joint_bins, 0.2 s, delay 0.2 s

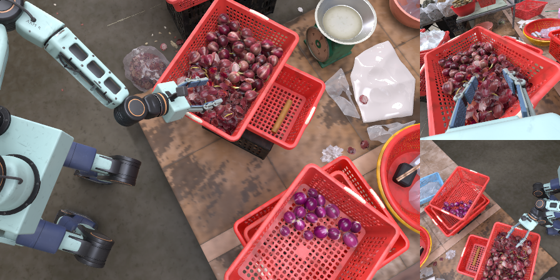R joints -104 78 -60 129 164 60 71, 407 428 608, 54 61 -58, 75 -66 1, 71. Torso joints 123. Camera 542 52 1557, -9 24 -97, 96 29 -2

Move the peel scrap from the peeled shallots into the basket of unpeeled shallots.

124 94 121 147 113 122 111 230 127
